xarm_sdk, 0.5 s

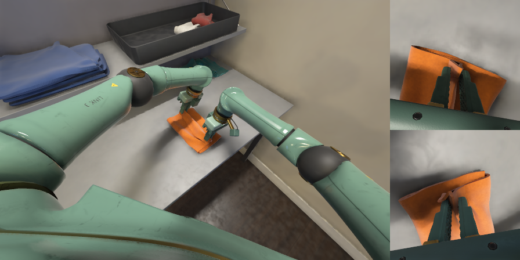R 472 64 46, -19 26 -95, -81 50 30, 12. L 592 222 45, -12 36 -92, 83 -48 -29, 15. Base. Head 17 54. Camera 136 21 565, 56 17 -81, 30 -96 0
right.set_servo_cartesian([471.7, 64.2, 46.4, 162.3, 6.7, -123.9])
right.set_gripper_position(94)
left.set_servo_cartesian([592.0, 221.7, 44.9, -162.4, -14.1, 55.4])
left.set_gripper_position(113)
base.move(0.0, 0.0, 0.0)
head.move(17.2, 54.3)

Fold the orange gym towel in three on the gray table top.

right.set_servo_cartesian([461.1, 70.7, 52.7, 169.1, 6.2, -123.1])
right.set_gripper_position(303)
left.set_servo_cartesian([581.7, 228.3, 49.3, -169.4, -13.3, 56.1])
left.set_gripper_position(305)
